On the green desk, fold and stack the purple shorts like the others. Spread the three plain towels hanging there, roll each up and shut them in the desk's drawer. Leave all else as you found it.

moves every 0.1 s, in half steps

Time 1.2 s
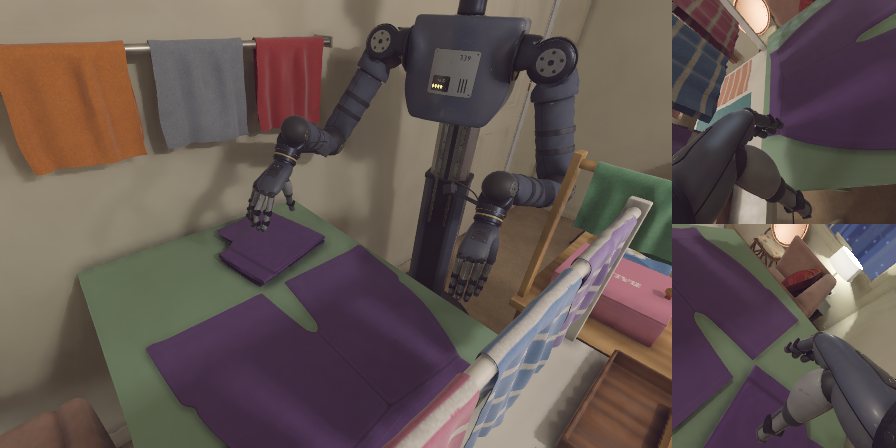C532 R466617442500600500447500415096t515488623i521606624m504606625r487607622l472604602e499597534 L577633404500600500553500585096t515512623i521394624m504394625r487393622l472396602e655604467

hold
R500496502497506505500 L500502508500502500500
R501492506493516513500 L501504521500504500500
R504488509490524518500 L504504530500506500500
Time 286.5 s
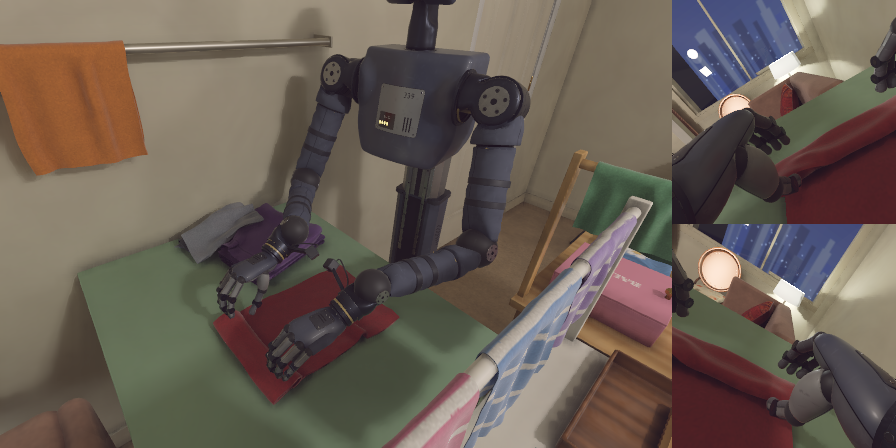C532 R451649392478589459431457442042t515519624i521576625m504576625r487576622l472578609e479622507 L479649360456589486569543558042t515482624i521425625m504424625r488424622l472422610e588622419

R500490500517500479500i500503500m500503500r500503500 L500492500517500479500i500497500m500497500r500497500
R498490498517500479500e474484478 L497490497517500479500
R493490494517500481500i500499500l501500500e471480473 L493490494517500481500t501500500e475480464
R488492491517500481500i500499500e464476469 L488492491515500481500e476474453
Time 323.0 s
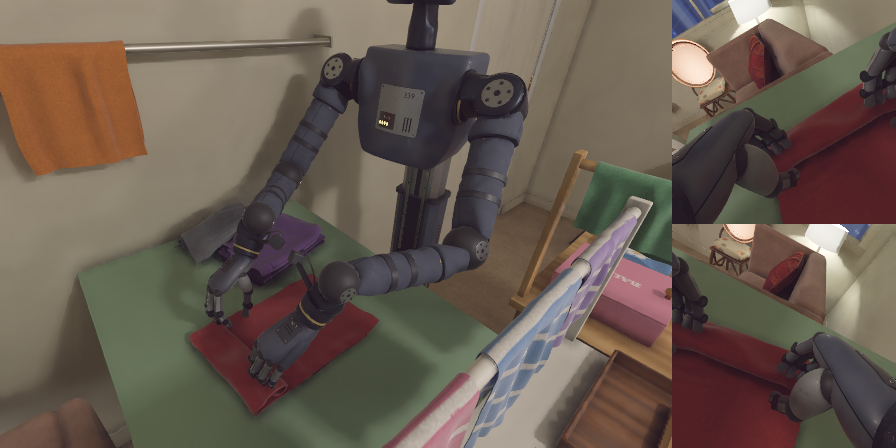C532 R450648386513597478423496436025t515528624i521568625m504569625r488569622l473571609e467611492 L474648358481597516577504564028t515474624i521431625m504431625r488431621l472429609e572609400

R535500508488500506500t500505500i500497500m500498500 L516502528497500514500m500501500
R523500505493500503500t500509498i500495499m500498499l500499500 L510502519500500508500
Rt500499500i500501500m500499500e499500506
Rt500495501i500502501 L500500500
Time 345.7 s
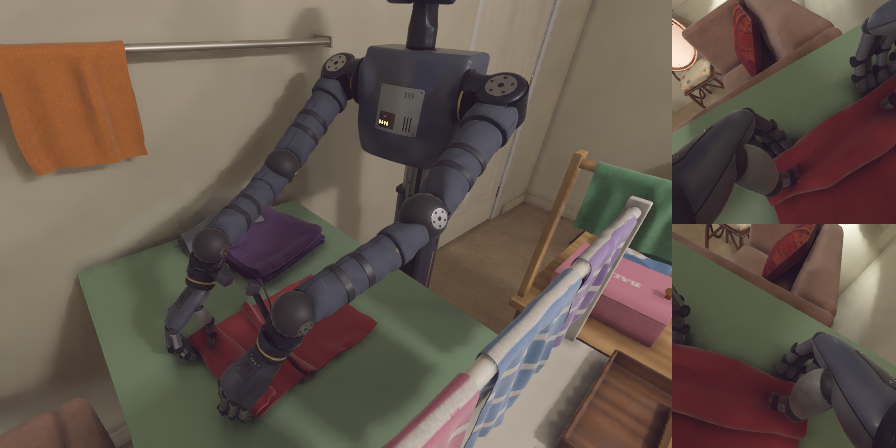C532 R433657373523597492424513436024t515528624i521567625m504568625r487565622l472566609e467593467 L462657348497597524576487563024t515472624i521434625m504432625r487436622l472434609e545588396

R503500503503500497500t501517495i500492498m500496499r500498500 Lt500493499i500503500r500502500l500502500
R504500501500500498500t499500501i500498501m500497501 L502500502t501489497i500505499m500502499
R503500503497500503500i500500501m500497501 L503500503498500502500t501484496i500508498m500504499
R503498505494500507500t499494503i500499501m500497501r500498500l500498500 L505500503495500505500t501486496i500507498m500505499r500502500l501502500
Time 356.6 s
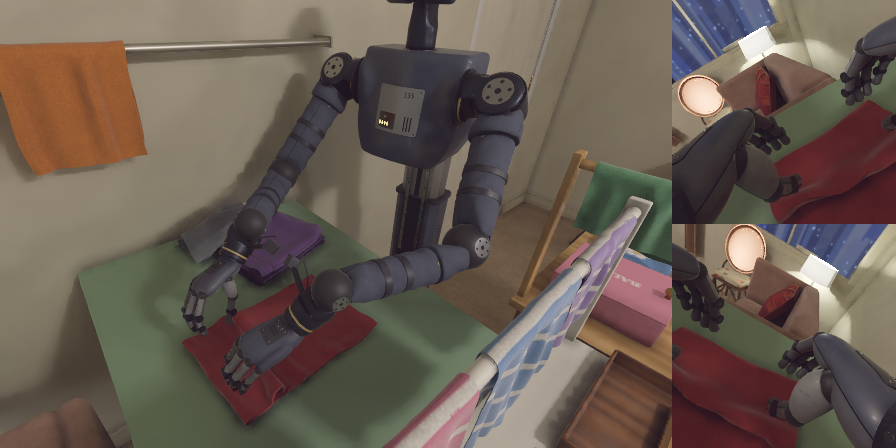C532 R442644377502595469430480431042t515519624i521576625m504575625r488576622l472578609e464608490 L464644353470595507580521557042t515482624i521425626m504424626r487424622l472422609e571605396

R533492518509496490500m500501500r500501500 L512494521509506490500
R533494518507496489500e494500509 L512494519508506492500
R520498511e492500506 L508496512505502495500
hold
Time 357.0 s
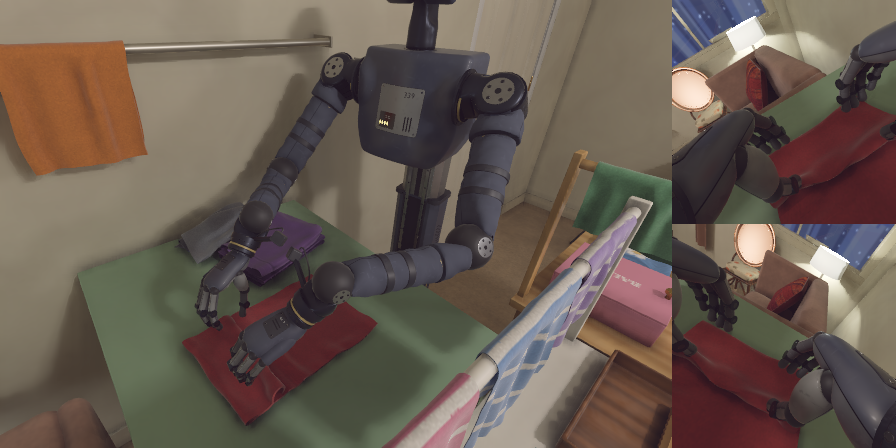C532 R448643381508596473431486429043t515518624i521576625m504576625r488577622l472579609e463609492 L466643356476596513582514556044t515482624i521424626m504423626r487423621l472421609e571605395

R500500500502500500500
hold
hold
R498498498t500497500i500503500m500503500r500503500l500503500 L498498500t500503500i500497500m500498500r500497500l500497500
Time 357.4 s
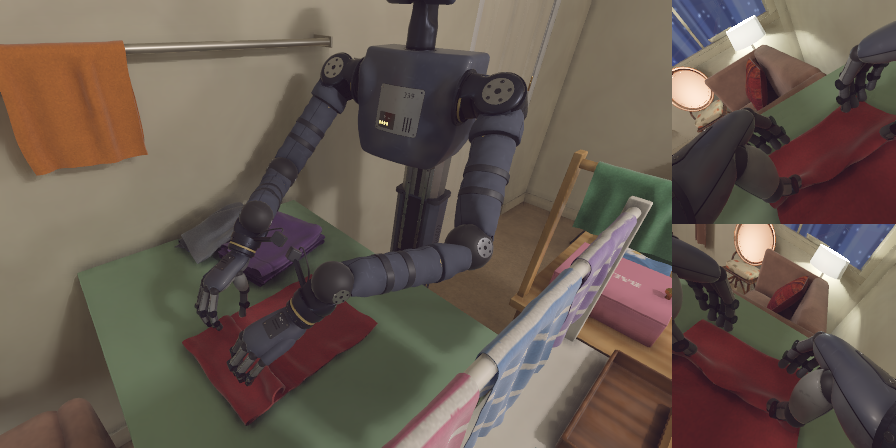C532 R448643380508596474431486429043t515518624i521576625m504576625r488577622l472579609e463609491 L466643356476596513582514556044t515483624i521424626m504423626r487423621l472421609e571605395

R497500495500500498500t500496500i500504500m500504500r500504500l500504500 L497500497500500498500t500504500m500497500
R495502495t500495500i500505500m500505500r500505500l500505500 Lt500505500i500495500m500495500r500495500l500495500
R495502495500500498500m500503500r500503500l500502500 L498502498i500497500m500497500r500497500l500497500
R495502497502500498500t501495500i500505500m500504500r500504500l500504500 L498504498502500498500t501505500i500495500m500495500r500495500l500495500
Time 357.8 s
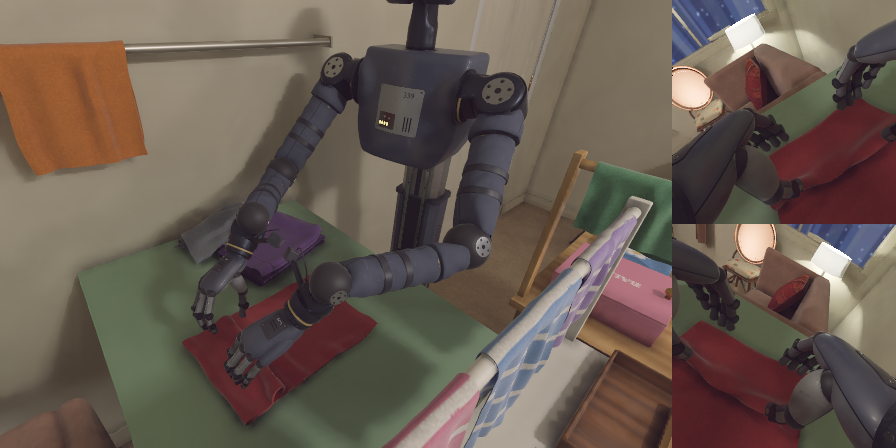C532 R447644379509596474431488429054t514513624i521581625m504582625r488582622l472584609e463608490 L466644356477596513582512556054t514488624i521419626m504419626r487418621l472416609e570604395

R495502497i500503500l500502500 L497504497t501503500i500497500m500497500r500497500l500497500
R495504497t500494500i500505500m500505500r500505500l500505499 L497504497500500498500t500505500i500495500m500495500r500495500l500496500
R495506497500500498500t500497500i500503500m500503500r500503500l500503500 L498504498500500498500
R497506497502500498500t500495500i500506500m500506500r500505500l500505499 L498504500500500498500t500506500i500495500m500495500r500495500l500496499
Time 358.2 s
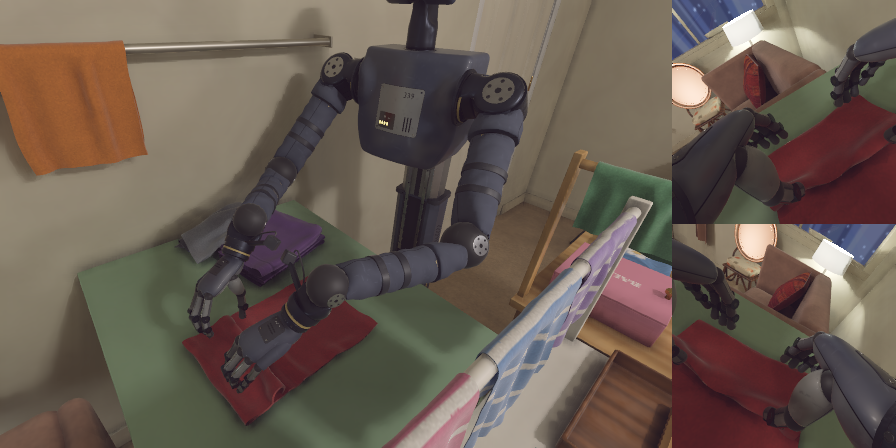C532 R446645379510596475431489429064t515507624i521586625m504586625r488587622l472590609e463607489 L465645355478597514582510556064t515493624i521413626m504413626r487413621l472411609e569604395

R497504497502500498500t500497500i500503500m500503500l501500500 L496504499t500504500
R497506497t500494500i500506500m500506500r500506500l501504498 L497506497500500498500t500505500i500495500m500495500r500495500l500496498
R497508497500500498500t500496500i500503500m500503500r500503500l500503499 L498508498502500498500t500504500i500496500m500496500r500496500l500497499
R497508497t500494500i500505500m500506500r500505500l500505498 L498508500502500498500t500505500i500495500m500495500r500495500l500495498
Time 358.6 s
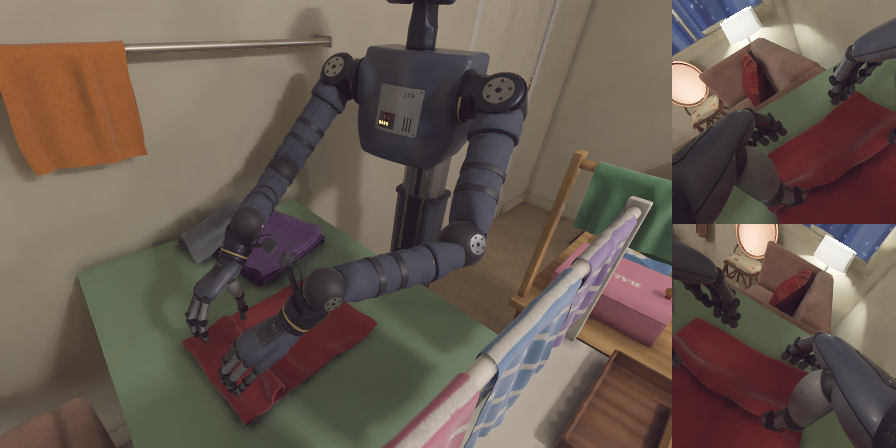C532 R445646378511597477431491429075t515502624i521592626m504592625r487592622l472594607e463607488 L465646355479597515583509556076t515498625i521408626m504408626r487407621l472408608e567603395

R497506497502500498500m500503500l500503499 L498508498t500504500i500496500m500496500r500496500
R497506495t500494500i500506500m500506500r500506500l500504498 L498508498500500498500t500505500i500495500m500495500r500495500l500495498
R497508497i500504500m500504500 L498508498t500505500i500496500m500495500r501495500l500496498
R497510497500500498500t500495500i500505500m500505500r500505500l499505497 L498508500500500498500t500505500i500496500m500495500r501495500l500496498
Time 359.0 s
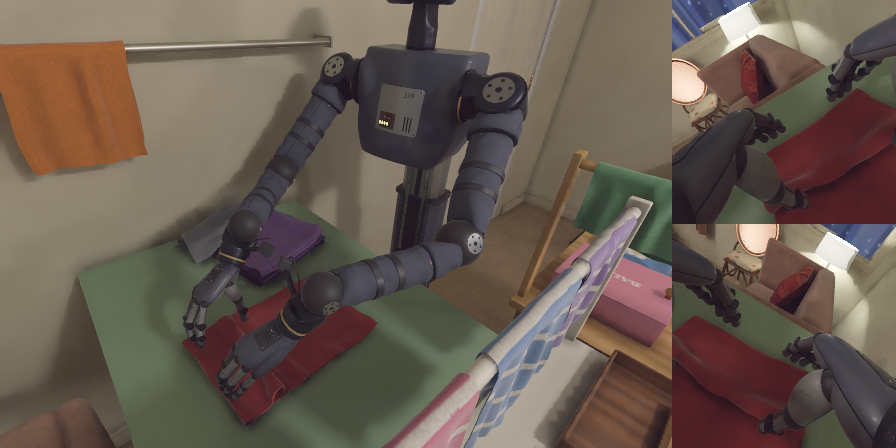C532 R444648377512597478431492428088t515495624i521599626m504598626r487599622l473596606e463606487 L464648354480597516583508556088t515505624i521402626m504402626r488401622l472402606e566602395

R497510497502500498500i500503500m500504500r500504500l499505497 L498508500500500498500t500504500i500496500m500496500r500496500
R497510497502500498500t500497500i500503500r500504500 L497510497503500497500
R498512500503500497500t500498500i500502500m500503500r500503500l500506497 L497514497503500497500t500502500i499498500m500498500r500498500l500497499
R496514499503500497500 L498516500503500497500
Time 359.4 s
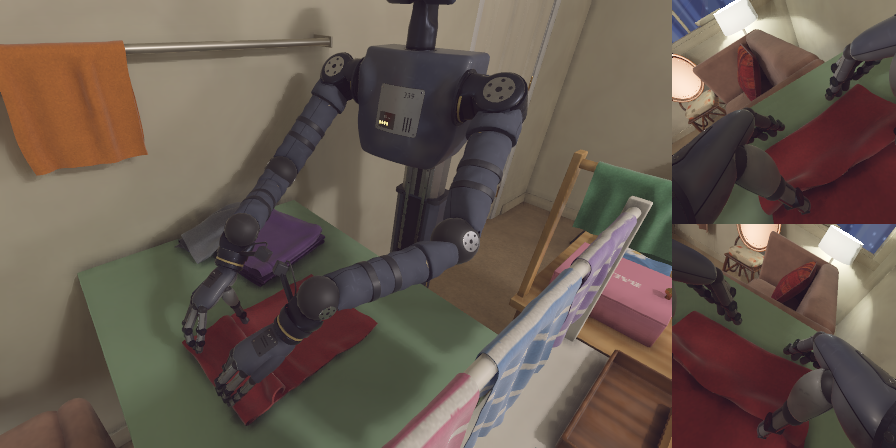C532 R444651377514597480430495428096t515491624i521603625m504602626r487603622l473600605e463605485 L464651354483597518583505556095t515509624i521398626m504398626r487398622l472399604e563601395

R497516497502500498500t500498500i500502500m500503500r500502500 L498518500503500497500t500502500i500498500m500498500r500498500l500498499
R498520498502500498500 L498518498503500497500
R498520498503500497500t500498499i500503499m500503500r500502500l500502499 L498520498501500496500t500502499i500497499m501497499r500498500l500499499
R498522498503500497500 L498522500501500496500
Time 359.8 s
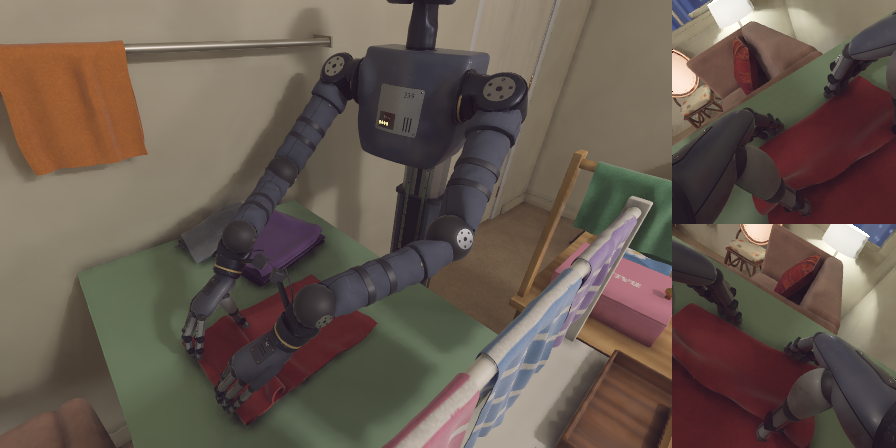C532 R443655376517597482431498428096t515489623i521605624m504606626r487606622l472604603e464605483 L463655354486597519583501556096t515510623i521395625m504396625r487395622l472398604e560600395

R497520497503500497500 L498522500503500497500m500499500
R498512500
L500502500
R502502502
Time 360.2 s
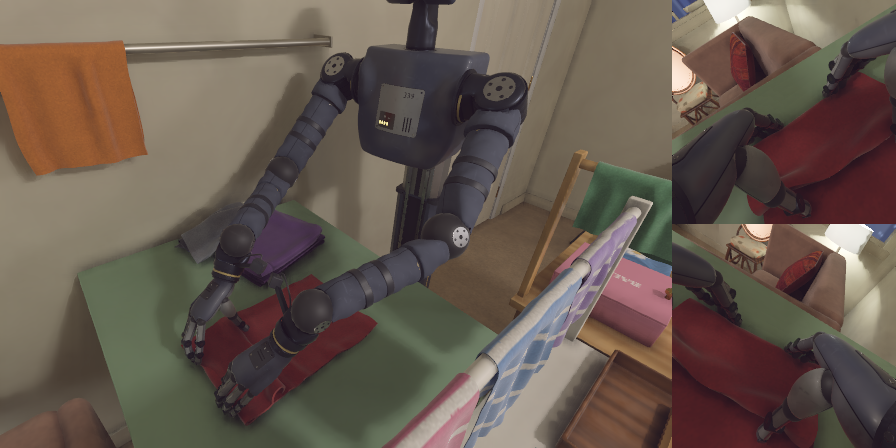C532 R443657376517597483431500428096t515488623i521606624m504606626r487606622l472604602e465604482 L463658353487597521583500556096t515511623i521395624m504395625r488395622l473400605e558599396

Rr500501500 L500500500
Rm500499499
hold
R500502500m501499500 L498500500
Rr500500499
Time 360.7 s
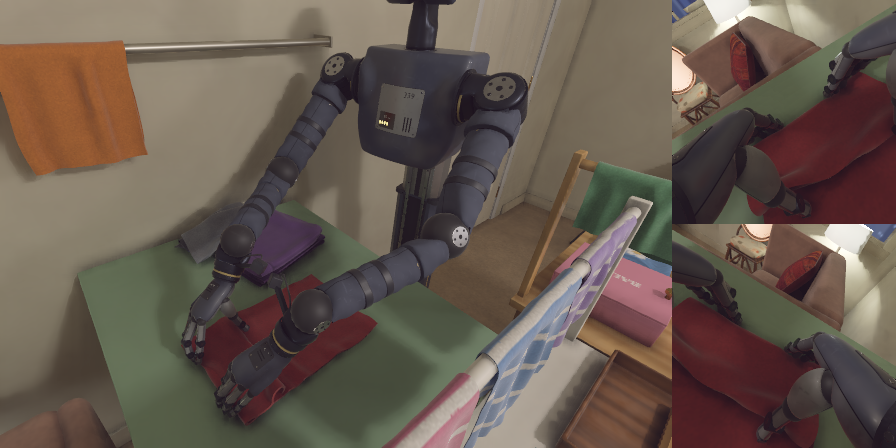C532 R443657376517597483431500428096t515488623i521606624m504606625r488607622l472604602e465604482 L463658353487597520583500556096t515511623i521395624m504395625r488395622l473400605e558599396

R500502500
hold
Rr500499500
hold
R498502498t500502501i500497501m500497500r500497501l500498501 L498500500t500497501i500503501m500502500r500502500l499498499
R497502497r500496501 L497500497
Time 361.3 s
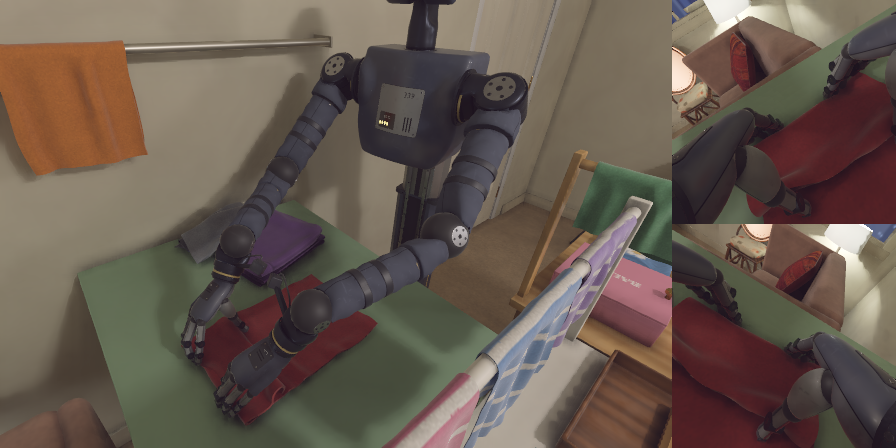C532 R443658376517597483431499428096t515490624i521604625m505604625r488605621l472603603e465604482 L463658353487597520583500556096t515510623i521397625m504396625r488396622l472400605e558599396

R497500497t500504501i500496501m499495500r500495501l500497502 L495500497t500495502i500504501m500504500r500504500l499500500
R497502497t500506502m499498501r499493500l500496502 L495500495t500490502i500503501m500501500r500505500l500502501
R497502497t500513503i500494502m500497501l500496502 L497500495t501484502i500505501m500502500
R495500497t500519502i499491502m500495500r500495500l500496502 L497500497t501480502i500508502m500503501
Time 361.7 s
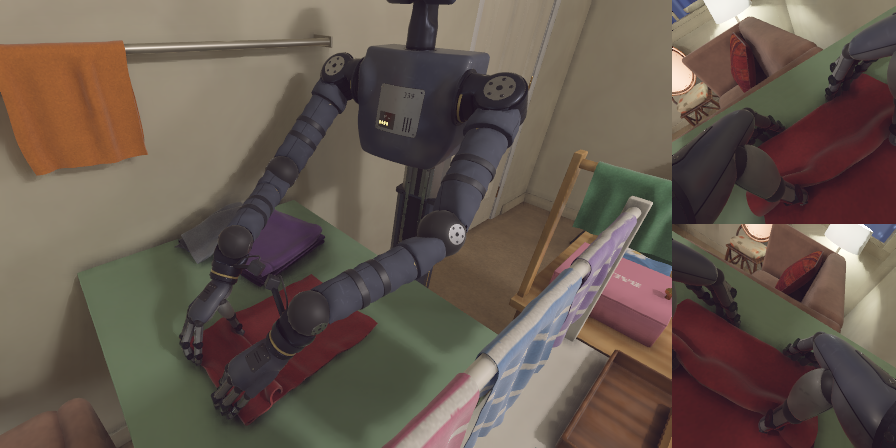C532 R442658375517597483431499428086t515499626i521599626m504601626r488599621l472599605e465604481 L462658352487597520583500556081t515497626i521402627m504399625r488401622l472403606e556597396

R495502497t501517502i499491502m500496500 L495500497r500502500
R495502497 L495500497t500490500i500506501m500504500r500502500l499500500
R495500495t500506499i500496500m500497500r500498500l500499501 L495500497r500502500
R495502495t500504499 L495500497
